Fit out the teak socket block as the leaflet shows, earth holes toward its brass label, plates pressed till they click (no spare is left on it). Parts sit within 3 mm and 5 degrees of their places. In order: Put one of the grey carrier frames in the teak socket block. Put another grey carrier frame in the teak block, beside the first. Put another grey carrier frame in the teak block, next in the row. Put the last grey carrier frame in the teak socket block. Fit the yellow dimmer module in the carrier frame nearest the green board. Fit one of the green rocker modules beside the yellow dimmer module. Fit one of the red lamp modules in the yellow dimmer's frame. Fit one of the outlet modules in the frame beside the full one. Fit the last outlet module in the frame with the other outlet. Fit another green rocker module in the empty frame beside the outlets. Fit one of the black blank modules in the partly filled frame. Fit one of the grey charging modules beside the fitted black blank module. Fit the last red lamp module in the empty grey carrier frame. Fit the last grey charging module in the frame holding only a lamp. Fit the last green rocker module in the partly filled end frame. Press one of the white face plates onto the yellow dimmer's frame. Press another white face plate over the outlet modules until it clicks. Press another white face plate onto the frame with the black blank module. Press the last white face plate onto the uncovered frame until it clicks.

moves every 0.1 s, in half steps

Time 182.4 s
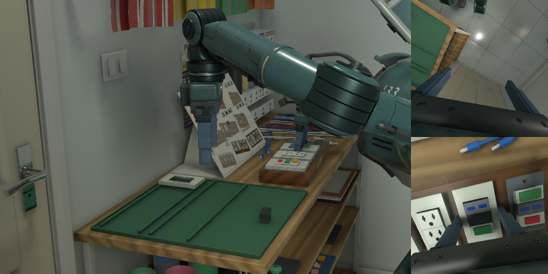C515 R574635705487599505537500593071e643581660 L497573492499600501491501400110e541539434

R501514498e502510497
R501518498
R503522500
R503524500
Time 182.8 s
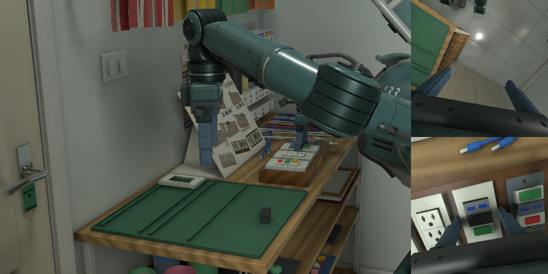C515 R574635706487599505537500593071e643582660 L498573492499600501491501400110e541539434

hold
R503516500
R503508500
R501502498
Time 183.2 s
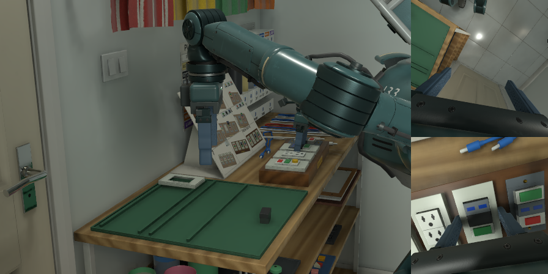C515 R574635706487599505537500593071e643582660 L497574492499600501491501400110e541539434

R501498498
hold
R501496498
hold
hold
R500498500500500500500
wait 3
R500500500
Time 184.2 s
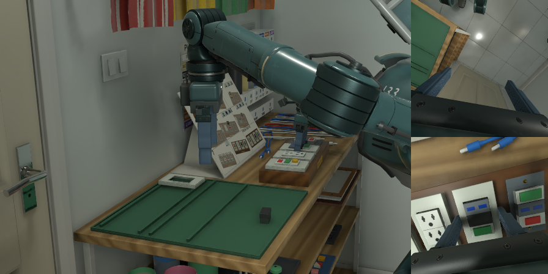C515 R574635706487599505537500593071e643582660 L497573492499600501491501400110e541539434

hold
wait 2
R500500500500500500513
hold
hold
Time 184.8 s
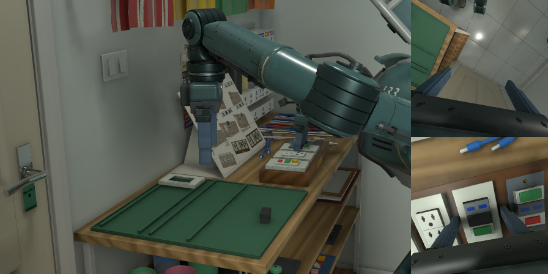C515 R574635706487599505537500593084e643582660 L497573492499600501491501400110e541539434

hold
R500496500
R500480500
R496462495501500498500
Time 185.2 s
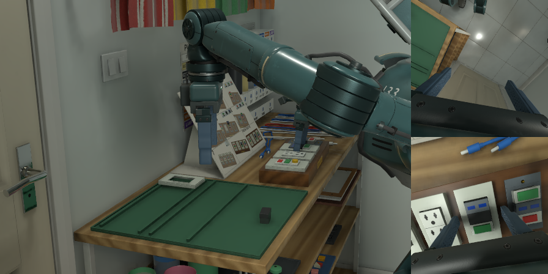C515 R574633706487599505537500593084e643582660 L497573492499600501491501400110e541539434

R480448483
R459448467500502500500
R429470445e465488517
R409492428e449484522
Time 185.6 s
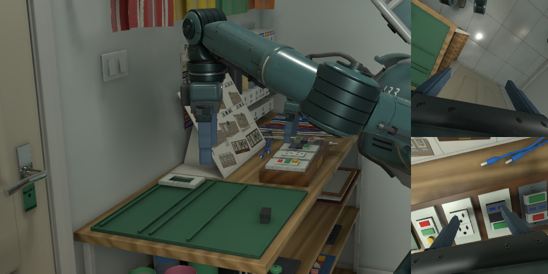C515 R565624698487599506538499593084e639579662 L498573492499600501491501400110e541539434

R400500421498500499500e441476523
R400500421
R398500419499502502500
R401502419
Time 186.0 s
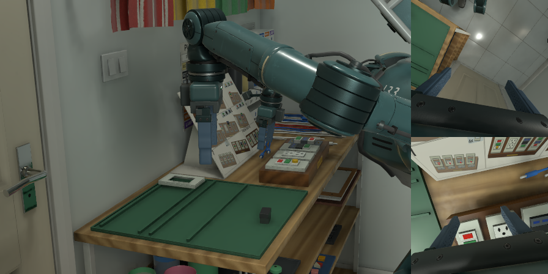C515 R540624679488599506539499592084e624571667 L497573492499600501491500400110e541539434

R401502419500502500500
R401502422
R401502422497502500500
R400500423
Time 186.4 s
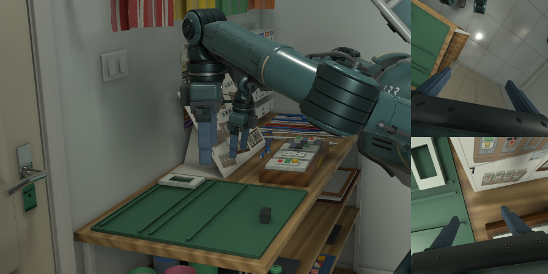C515 R517624662488599505540500592084e601561668 L497573492499600501491500400110e541539434

R400500426
R393500433e384468459
R384500459502502501500
R382500485
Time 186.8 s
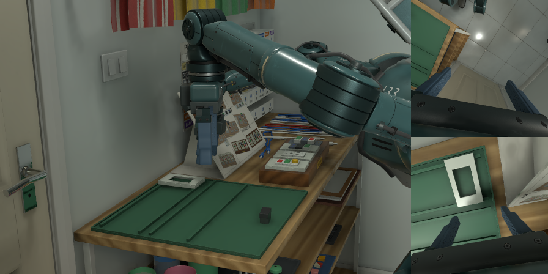C515 R496624650488599506541499591084e575555659 L497573492499600501491500400110e541539434

R398510504
R416518515
R448530516
R472540511
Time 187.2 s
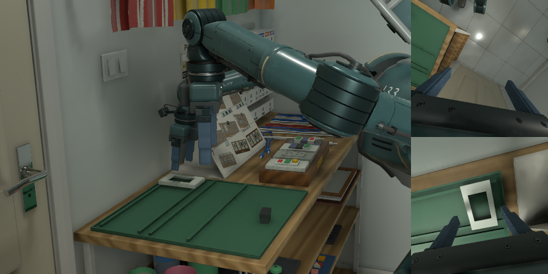C515 R477629652488599506541500591084e558559648 L497573492499600501491500400110e541539434

R490534507
R498522506
R500510503
hold
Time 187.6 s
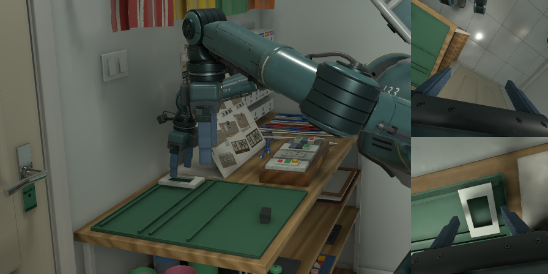C515 R477633652488599506541500591084e556562646 L497573492499600501491501400110e541539434

R502500501500502500500
hold
hold
R500512500
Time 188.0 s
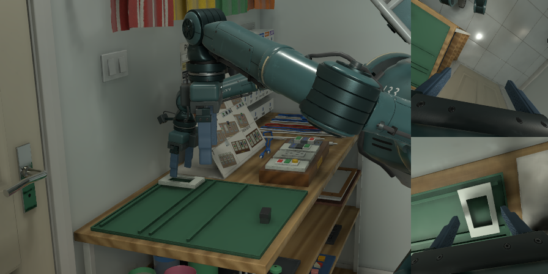C515 R477633652488599506542500591084e556562647 L497573492499600501491501400110e541539434

R503522500499498502500
R503528500
R500528500
R500522500
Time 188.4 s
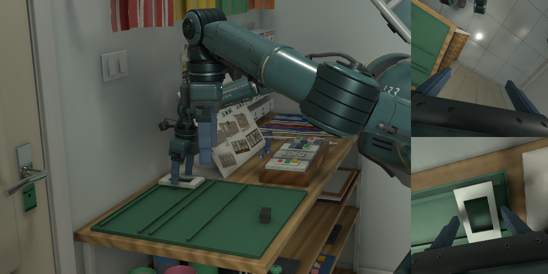C515 R477640652487599505541500591084e556565647 L497573492499600501491501400110e541539434

R500514500
R500506500
hold
hold
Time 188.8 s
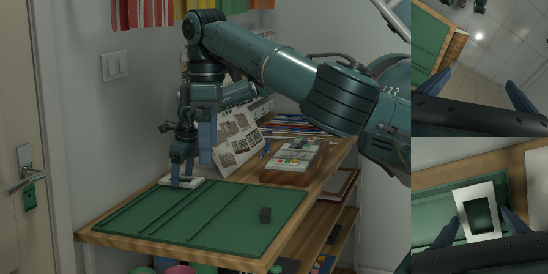C515 R477641652487599505541501591084e556566646 L497573492499600501491501400110e541539434

R500500500500500500460
R500500500500500500460
R500500500500500500460
R500500500500500500460
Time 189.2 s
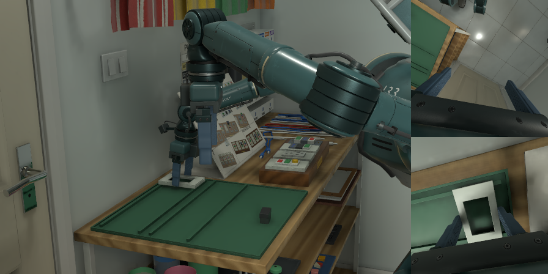C515 R477641652487599505541501591071e556566646 L497573492499600501491501400110e541539434

R500500500500500500490
R500500500500500500490
R500492500500500500490
R500476500
R503450500
R507424498
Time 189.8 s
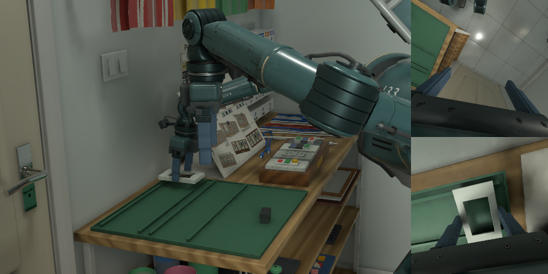C515 R477635652487599505541501591071e557563647 L497573492499600501491501400110e541539434

R532426491
R573454479e566460549
R603478475e589470558
R619492481
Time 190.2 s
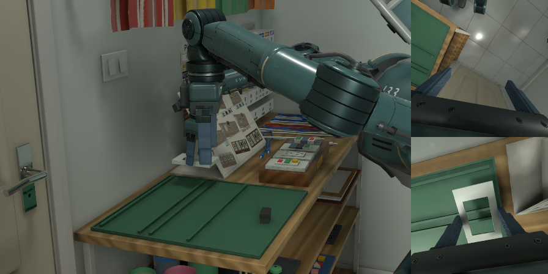C515 R488624649486599506541500591071e571554657 L497574492499600501491501400110e541539434

R623500499500498497500
R617502530
R608500560
R595500580498498499500
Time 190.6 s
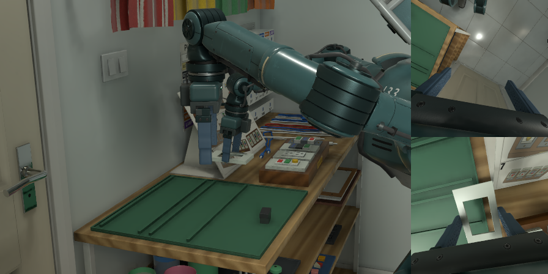C515 R516623654486599506540500592071e596559667 L497573492499600501491501400110e541539434

R587502592
R583502596501498498500
R582500598
R583500596
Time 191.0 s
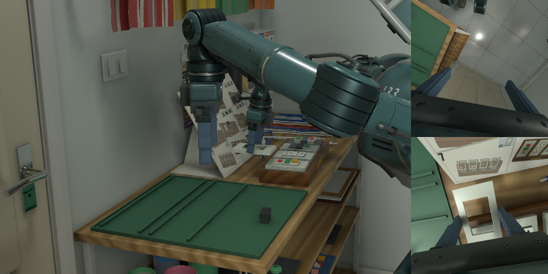C515 R535624675487599505538500592071e618568668 L497573492499600501491501400110e541539434

R583500596500498500500e570542487
R583500596
R583500596
R583500596
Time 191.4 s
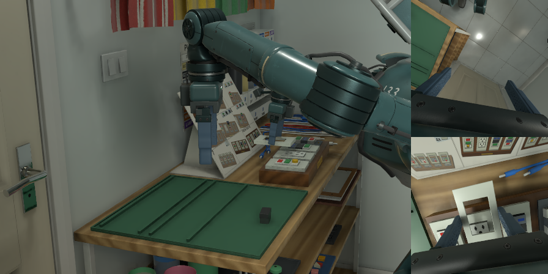C515 R554624696486599504538501593071e631576665 L497573492499600501491501400110e541539434

R583500596503498500500e527516490
R583500596e518514493
R580500594e508508496
R573500586
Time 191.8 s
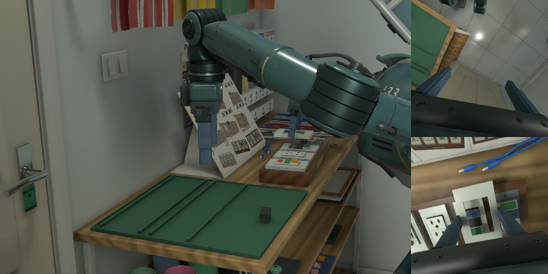C515 R573624716486599504537501593071e635579663 L497573492499600501491501400110e541539434

R559506568
R537524545504500498500
R518534523
R504530508
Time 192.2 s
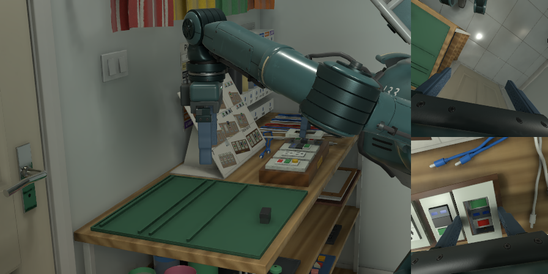C515 R582629726487599505537500593071e635578664 L497573492499600501491501400110e541539434

R499520502
hold
R500502500
hold
hold
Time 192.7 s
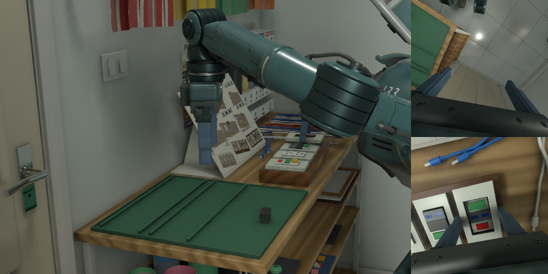C515 R582631727487599506537500593071e635578664 L497573492499600501491501400110e541539434

hold
R500502500497498500500
R503504500
R503506500
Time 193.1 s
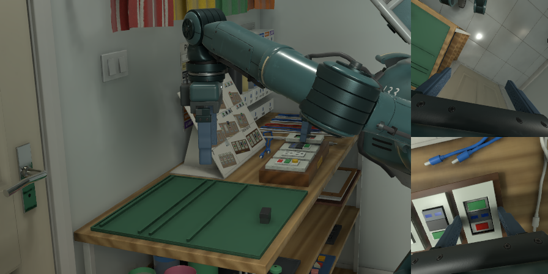C515 R583632727487599504536501593071e635578664 L497573492499600501491501400110e541539434

R501506498500498500500
R500506500
R500506500
R500506500
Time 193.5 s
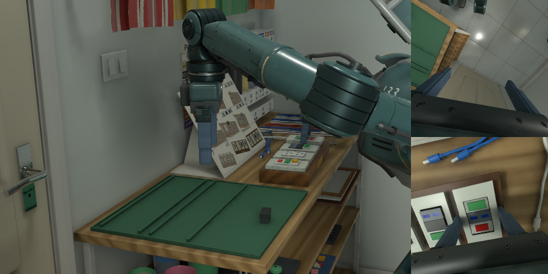C515 R583633726487599504535501594071e635578664 L497573492499600501491501400110e541539434

R500506500
R500506500
R500506500
R500504500
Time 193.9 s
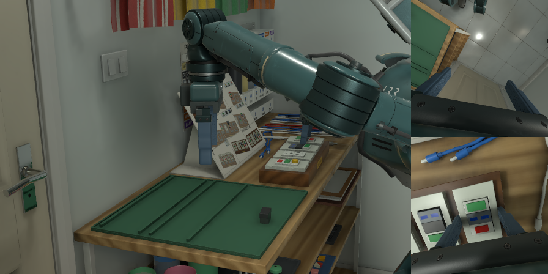C515 R583635727487599504535501594071e635578664 L497573492499600501491501400110e541539434

hold
hold
R500506500e498508499
R500514500
R502518501
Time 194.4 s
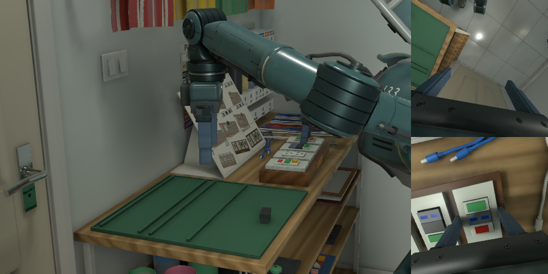C515 R583635726486599504535501594071e634579664 L498573492499600501491501400110e541539434

R502522501
R503524500
hold
R501514498
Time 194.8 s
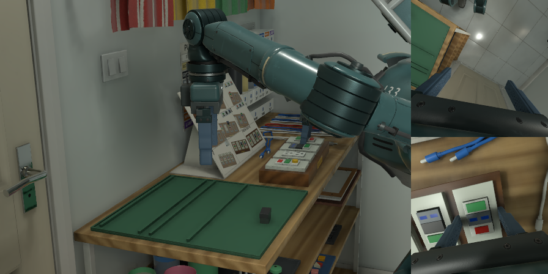C515 R583635727486599504535501594071e634579664 L498574492499600501491501400110e541539434

R501508498
R500502500
R500498500
R500496500
hold
